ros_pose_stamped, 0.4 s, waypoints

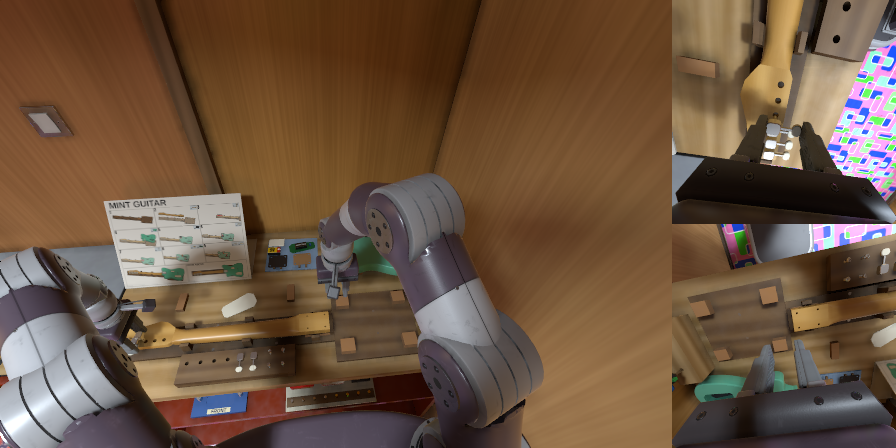R 434 -52 201, 0 0 -100, 0 100 0, 30. L 411 485 92, 0 0 -100, -100 0 0, 46. Base. Camera 25 -6 841, 71 -8 -70, -10 -99 0
right_pose: {position: {x: 0.4342, y: -0.0525, z: 0.2006}, orientation: {x: 0.000, y: 1.000, z: -0.001, w: 0.002}}
right_gripper: {position: 0.0299}
left_pose: {position: {x: 0.4109, y: 0.4850, z: 0.0919}, orientation: {x: 0.706, y: -0.708, z: 0.001, w: 0.000}}
left_gripper: {position: 0.0458}
base: {forward: 0.0000, left: 0.0000, turn_left: 0.000}

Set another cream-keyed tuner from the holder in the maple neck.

right_pose: {position: {x: 0.4342, y: -0.0530, z: 0.2003}, orientation: {x: 0.000, y: 1.000, z: 0.000, w: -0.001}}
left_pose: {position: {x: 0.4109, y: 0.4850, z: 0.0759}, orientation: {x: 0.709, y: -0.705, z: -0.002, w: -0.001}}
left_gripper: {position: 0.0358}
